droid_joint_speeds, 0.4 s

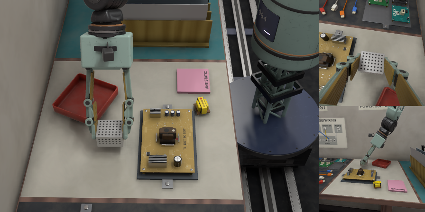R joints -13 44 107 74 28 60, 838 338 67, 22 51 -84, 92 -40 -1, 64. Torso joints 155. Base. Camera 993 1016 941, -26 -60 -75, -92 39 0

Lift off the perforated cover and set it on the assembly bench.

[0.00, 0.03, 0.00, 0.06, -0.01, -0.07, 0.70, 0.000, 0.000, 0.000, 0.000]
